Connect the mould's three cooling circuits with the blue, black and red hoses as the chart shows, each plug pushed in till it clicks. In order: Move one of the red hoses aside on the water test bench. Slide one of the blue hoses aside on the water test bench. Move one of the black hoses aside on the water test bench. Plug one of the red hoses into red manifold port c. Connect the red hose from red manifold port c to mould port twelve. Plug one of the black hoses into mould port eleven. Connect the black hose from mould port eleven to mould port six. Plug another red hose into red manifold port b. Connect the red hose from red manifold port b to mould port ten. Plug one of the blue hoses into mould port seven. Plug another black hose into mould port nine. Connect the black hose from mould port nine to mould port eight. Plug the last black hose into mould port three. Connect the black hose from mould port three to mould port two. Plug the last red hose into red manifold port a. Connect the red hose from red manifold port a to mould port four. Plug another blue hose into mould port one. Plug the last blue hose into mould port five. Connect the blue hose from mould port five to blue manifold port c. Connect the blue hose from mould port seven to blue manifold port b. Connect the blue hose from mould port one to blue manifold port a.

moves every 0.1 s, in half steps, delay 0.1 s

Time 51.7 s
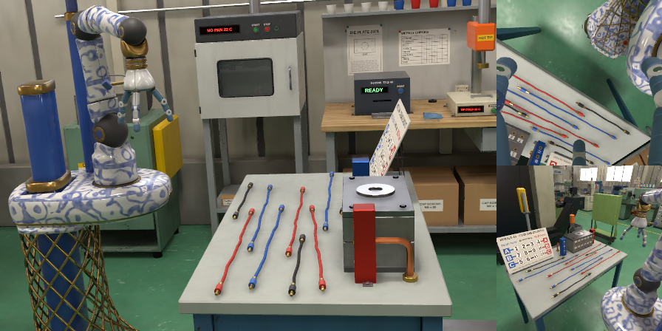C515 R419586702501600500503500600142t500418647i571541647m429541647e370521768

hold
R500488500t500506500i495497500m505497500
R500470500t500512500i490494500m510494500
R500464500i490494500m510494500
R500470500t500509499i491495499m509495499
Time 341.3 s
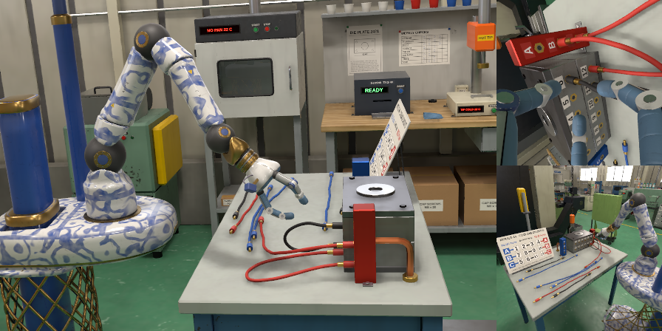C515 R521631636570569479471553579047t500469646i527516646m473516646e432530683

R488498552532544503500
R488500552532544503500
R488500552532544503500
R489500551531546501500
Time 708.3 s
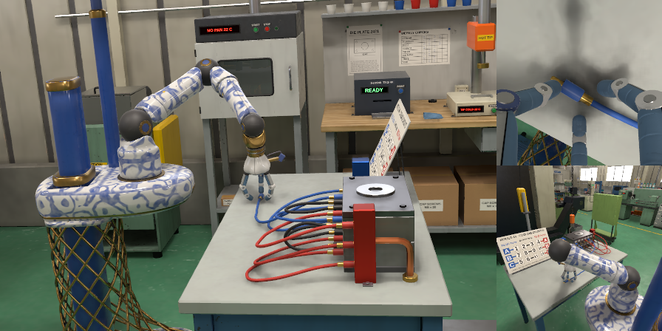C515 R497670778503598517483518403048t500468646i527516646m472516646e457570828

R500508500
hold
R499506499
R499506499
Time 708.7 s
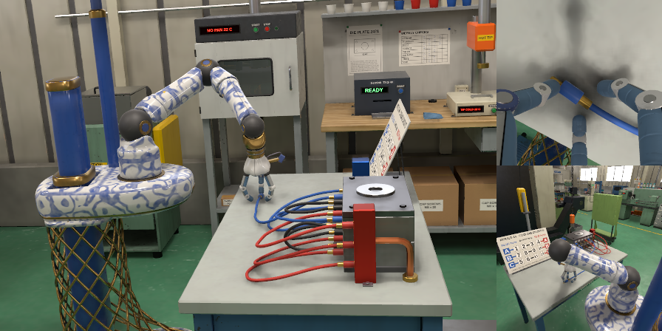C515 R497670778503598518483518403049t500467646i527516646m472516646e457570828

hold
Rt500503500
hold
R500508500
Rt500504500
hold
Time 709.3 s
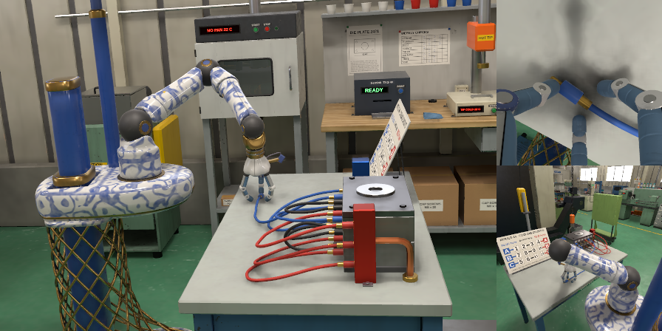C515 R497670778504598518483519403049t500466647i527516646m472516646e457570828

Ri501500501m500500501
hold
Rt500505500
hold
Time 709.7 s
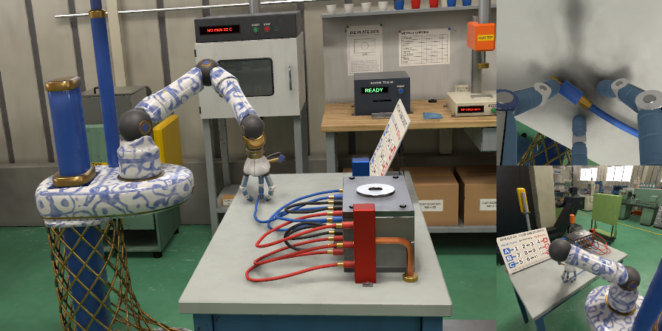C515 R497670778504598518483519403048t500467647i527516647m472516647e457570828

hold
R500508497500500500500t500502500i495497500m505497500
R499508496503500500500t500501500i490494500m510494500
R499508496503500500500i489494500m511494500
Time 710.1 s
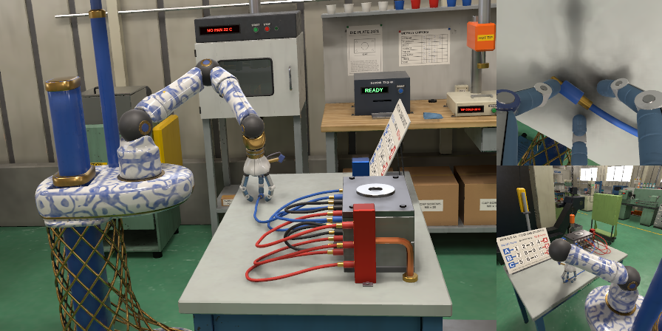C515 R497670778504598519483520403046t500467647i526515647m474515647e458569827

R500508497503500500500i489494500m511494500
R499506499504500502500i489494500m511494500
R499506499506500500500t500505498i498499498m502499498
Rt500508497i496498496m503498496
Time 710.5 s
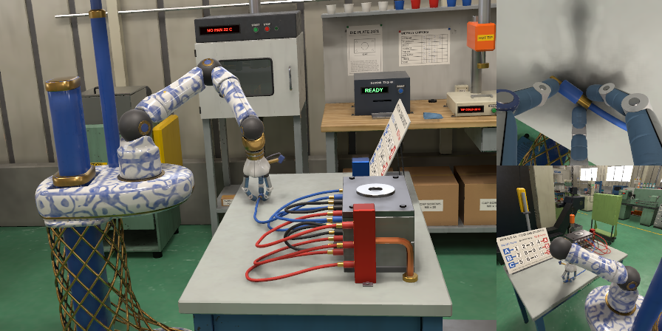C515 R497670778504597523483524404027t500466647i513507647m487508647e460569824

R499504499503500500500t500512497i495497495m504498495
R499504499506500500500t500509498i494497496m505497496
R500502497507500499500i494496497m505497498
R500502497510500499500t500507498i494495497m505497498
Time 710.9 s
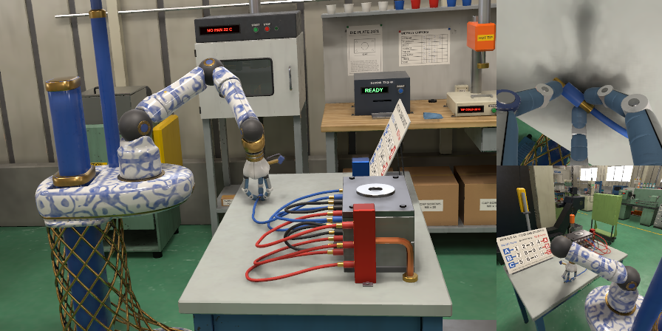C515 R497671778505596527483528405023t500470646i512508644m488507644e461568821

R499500499514500498500
R499498496521498497500m506497497
R499498493528500496500e531502448
R499498493531500496500
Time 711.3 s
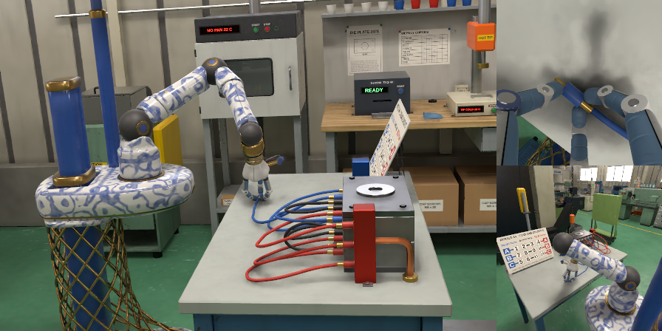C515 R496671777506592540485540410022t500471646i512508645m488507644e466568813

R500498494533500494500
R499498493534500493500
R499500493536500494500i494498497m505499498
R499500493536500494500e528528430
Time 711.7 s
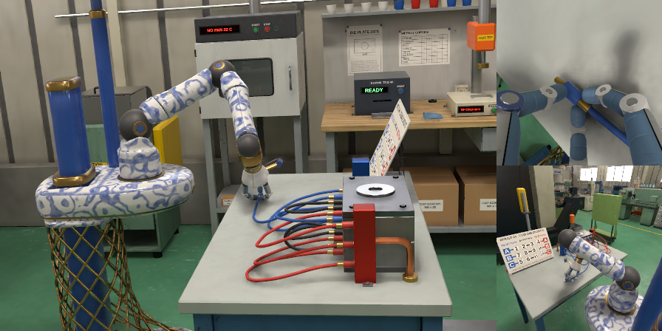C515 R497670777510578561487562423017t500476644i512505644m488505643e473570797

R499500496534500493500t500501500
R499500496534500493500
R499500493536500494500m505499498e516522420
R499500493526502495500
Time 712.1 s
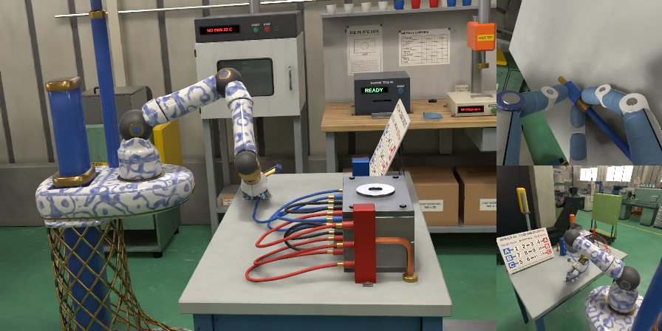C515 R496670776513560579490580441016t500477644i512505644m488505643e477576782

R499500496511502498500
R499500501
R500500500
hold
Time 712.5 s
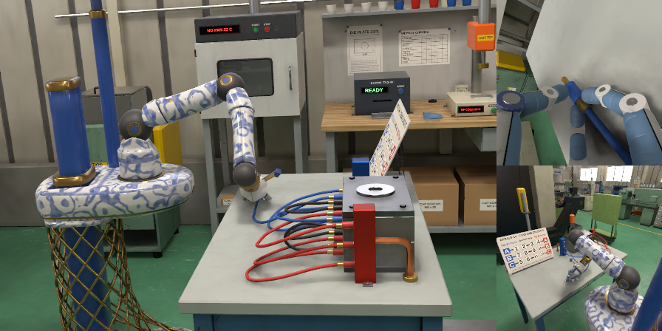C515 R496669776514552584491585448016t500477644i512505644m488505643e478577779

hold
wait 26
R500496500
R500494500t500506498i489495494m511496495e495486488
R500492500t500512495i482491488m518492489e492480486
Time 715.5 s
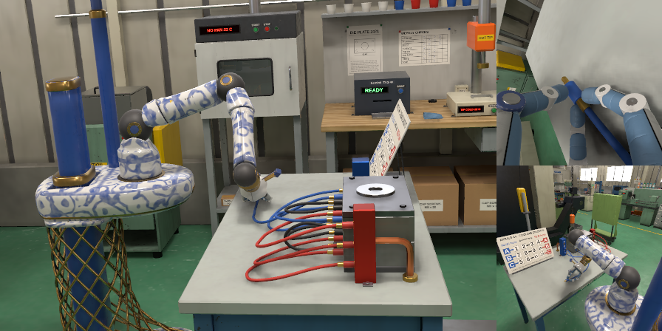C515 R496669776514553584491585448016t500478644i512505644m488505643e478576778

R500488500t500511495i481491488m518492489e492480488
R500486500t500510496i479491487m520492488e493482495
R500482500t500507497m521493488
R506478497
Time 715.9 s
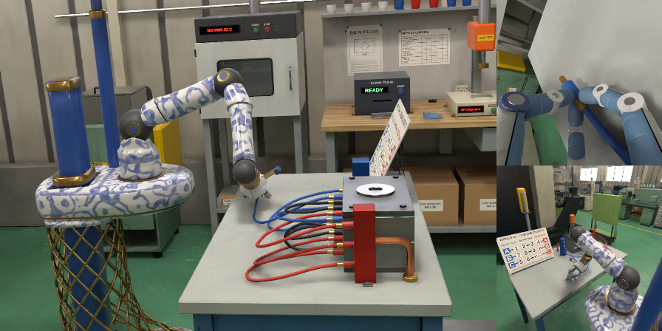C515 R496666776515553584491585448008t500485641i511502643m489501643e476572776

R513472496
R519462494i478493486m521494487
R526452490
R532440487e478456485
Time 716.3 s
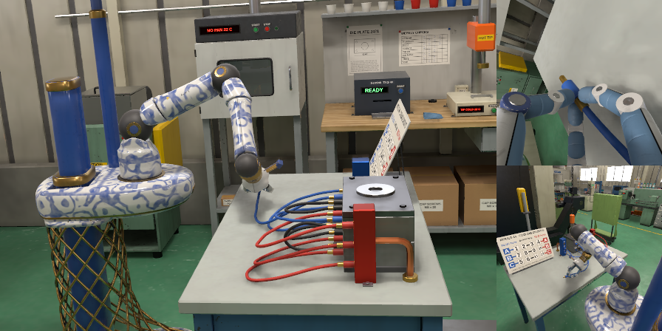C515 R500659774514553584491585448008t500485641i511502643m489501643e474567776

R537430487500502500500e472450485
R540422485497510500500i478494486m522495486e469450499
R540422485496520501500t500506498e467448511
R530436489494528503500
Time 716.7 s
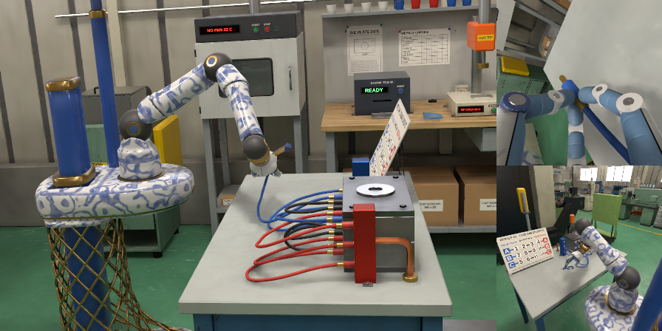C515 R508644771519554582488584447008t500486641i511502643m489501643e467556776

R520454492491534502500
R516464496491536502500
R513466496491534502500i477493486
R514470492491534505500m523495486
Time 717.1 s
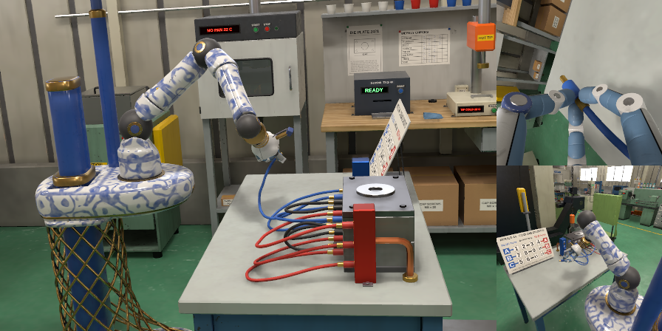C515 R513634769537559572472581448008t500486642i511502644m489501643e458545781

R516474488491536505500
R516480482491536505500i476493485e465472530
R515488478493536507500t500505498
R517496474493536507500i476494484
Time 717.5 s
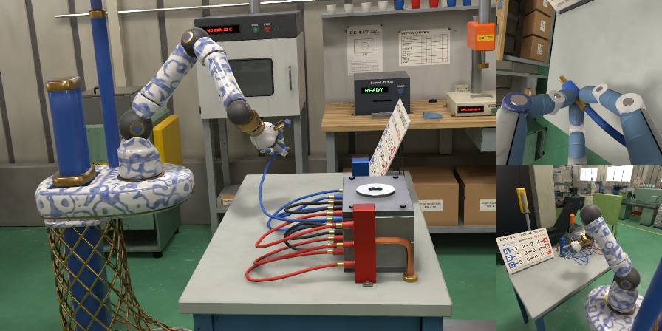C515 R517629766551565556455576453008t500486642i511502644m490502643e451539787

R515498470491534508500
R516498467491534508500
R517498468493536507500t500504498m523495485
R517498468495536507500
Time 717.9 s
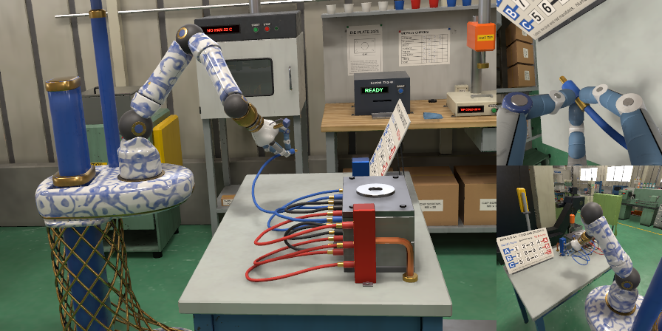C515 R521629759560571538440571463008t500486642i511503644m489502644e447536790

R515500470495536507500i476494484e493502525
R517500468495536507500
R518498470497536506500m524496485
R518498467497536506500
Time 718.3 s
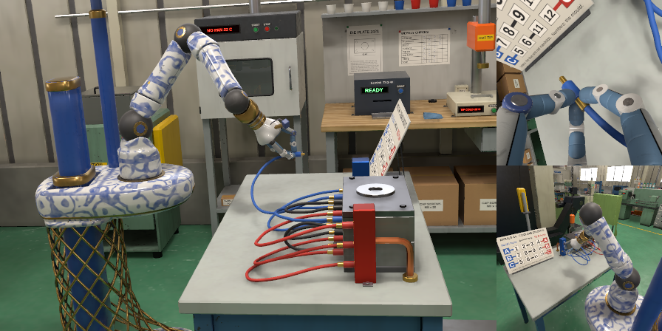C515 R525629751564574519428567480008t500486642i511503644m489502644e446537795

R517500468498536504500i475494483
R517500468497538503500
R517498468497538503500t500503498
R518498467500536503500e513518526
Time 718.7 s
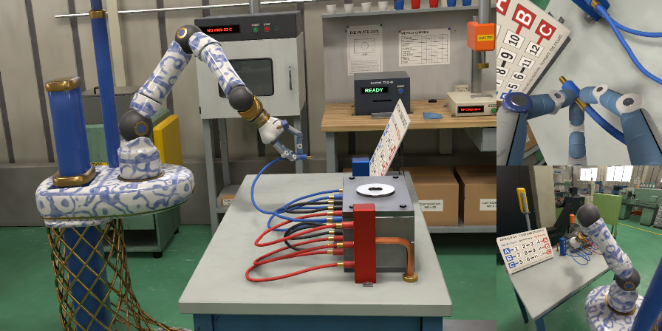C515 R529629743564576501424564500007t500486642i511503644m489502644e447539799

R520498465499536501500
R522502458497534497500t500503499
R525500453496528487500
R525502450495512477500
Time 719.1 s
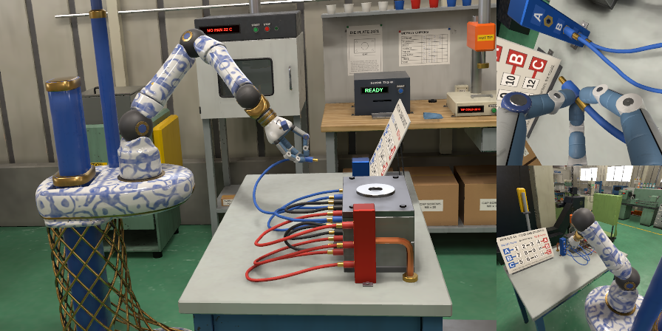C515 R534629735563576484427565519008t500486642i511503644m489502644e451543802

R523504454491496470500
R520506460490488466500i474494482m525496484e544538486
R520508465490486466500t500502499
R524514476490486468500
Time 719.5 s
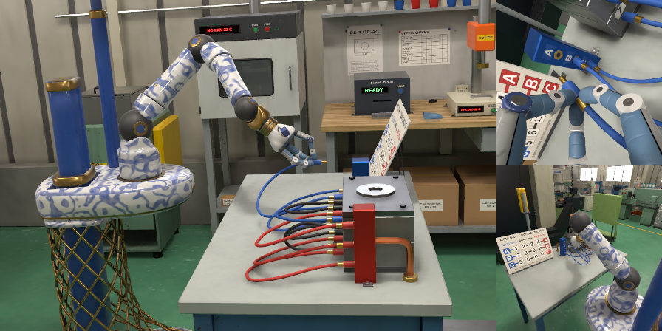C515 R539630725578559482442580515008t500486642i511503644m489502644e460551798

R523522484493486471500m524496485
R527530491495490480500
R531534493496494487500
R528530496499496493500
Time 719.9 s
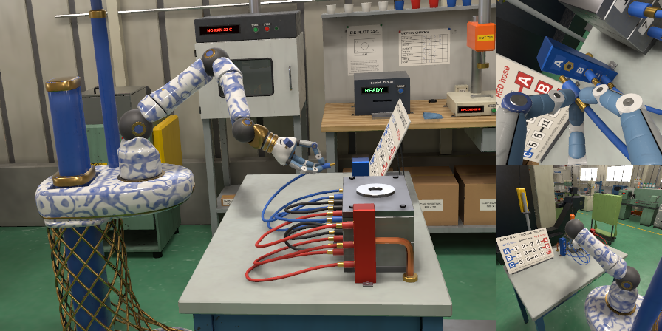C515 R545635722589545487456590507008t500486642i510503644m489502644e469562794

R521522497
R511512498
Rt500501500
Rm525497485
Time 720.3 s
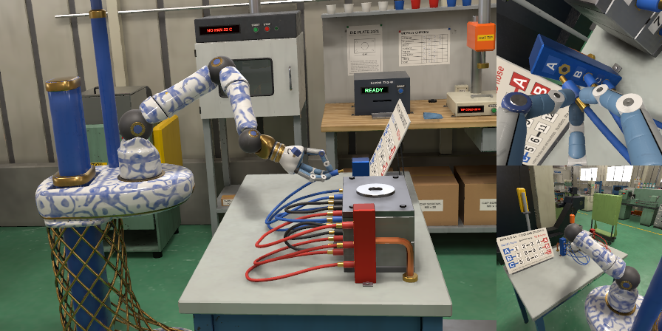C515 R550639722590543488458590506008t500486642i510503644m489502644e471565792

hold
hold
R501500499500500503500
R503498497500500506500
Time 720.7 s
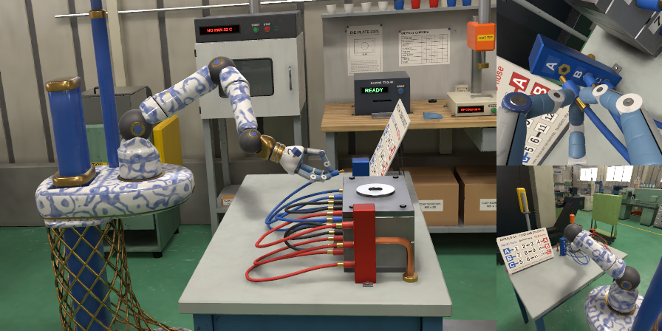C515 R549639722590543488458590506008t500486642i510503644m489502644e471565792

R504498499501500510500e497496503
R507498499501500513500
R510498499502500514500
R510496499504500516500
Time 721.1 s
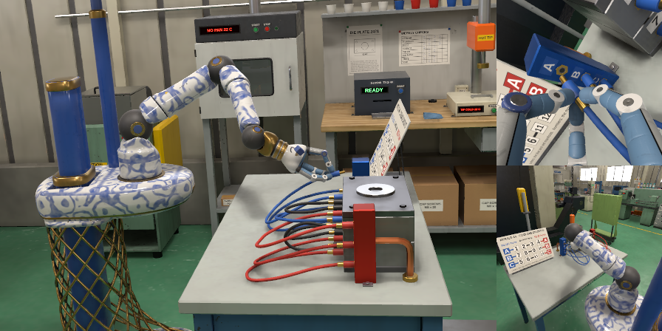C515 R551639721586550488451587507008t500486642i510503644m489502644e470563792

R510496499502500517500t500501500
R509498498502500517500
R509498498502500514500
R507496496502500511500i474494482m525497484
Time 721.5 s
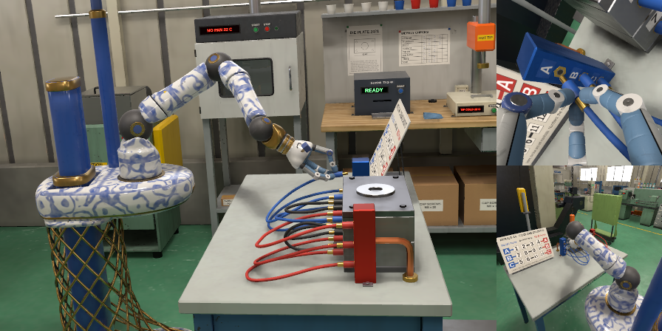C515 R553639721579560489441580509008t500486642i510503644m489502644e469561790

R504496499500500508500
R504498499500500506500
R507500499
R510500499
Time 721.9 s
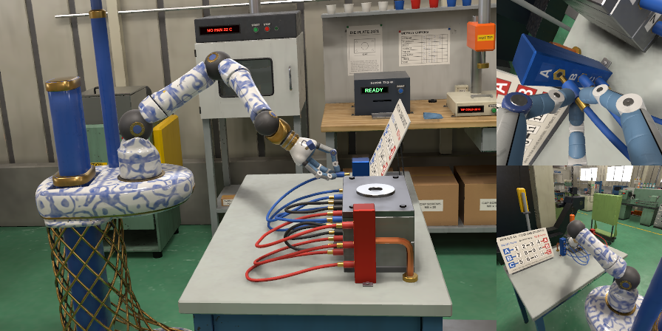C515 R554638721576564490437577509008t500486642i510503644m489502644e469561789

R510498499t500501500
R509498498t500500501
R510500496
R511500498
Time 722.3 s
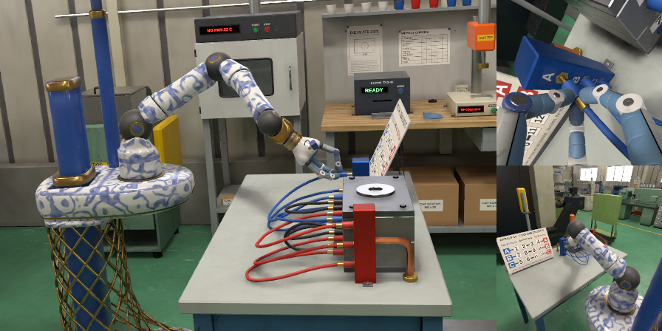C515 R556639720576564490437577509008t500485643i510503644m489502644e470561788

Rm525498485
Rt500499500i474495483
hold
hold
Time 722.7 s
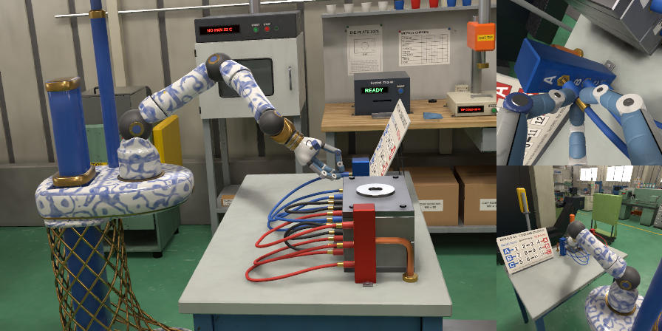C515 R557639720576564490437577509008t500486642i510504644m489503644e470562788

R508500500t500502499i470491477m529494480
R513498499
R516498496i471492478m529495481
R514500498i472492479
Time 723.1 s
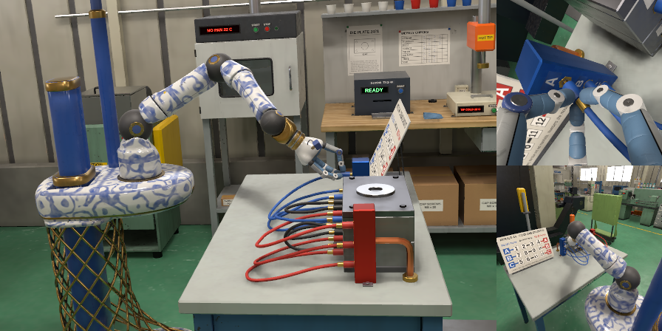C515 R558638720576564490436577509008t500486642i510504644m489503643e470562787

R516500499500500500500
R520502498
R521502497m528494481
R523502498t500508495i477487483m523488484
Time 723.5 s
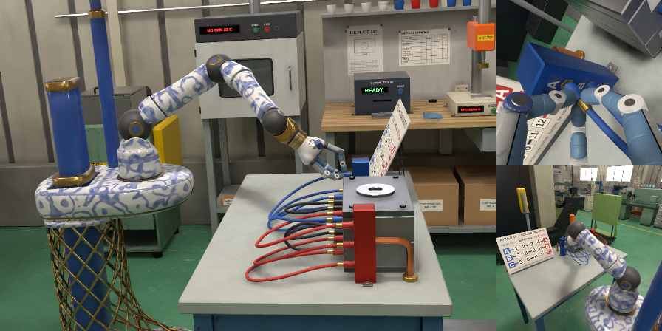C515 R559638720576565490436576509008t500487641i510505644m489506643e471563787

R523502498
hold
hold
Rt500505497
R514504498t500504498i482490489m518491489
